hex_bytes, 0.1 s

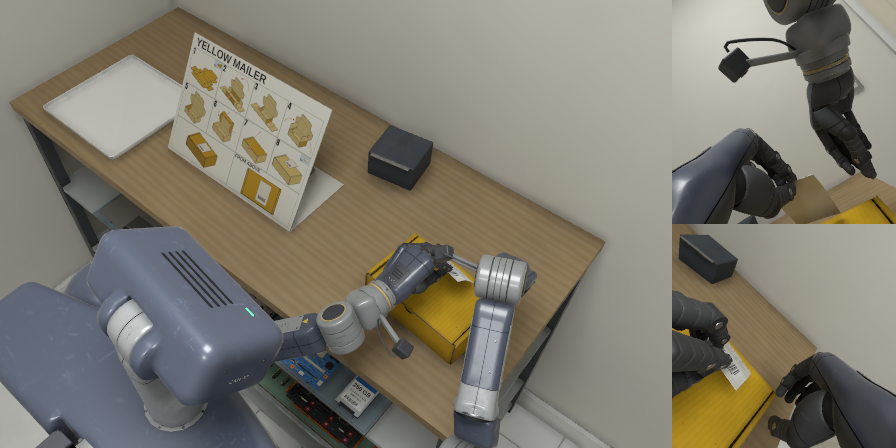R 290 999 640, -1 100 0, 52 0 85, 23, tips 15 28 125, 21 66 125, 4 66 125, -13 67 122, -27 68 109. L 198 965 679, 66 56 49, -38 82 -42, 0, tips 15 -39 124, 21 -49 125, 5 -52 125, -12 -47 121, -28 -49 109. Base. Camera 2011, 0 78 63, 100 0 0

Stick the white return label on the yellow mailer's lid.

82C817806801801847C1C80080080080080080080080080080080080080080080080383381485780C7C9FF0800800800800800800800800800800800800800800800800800800
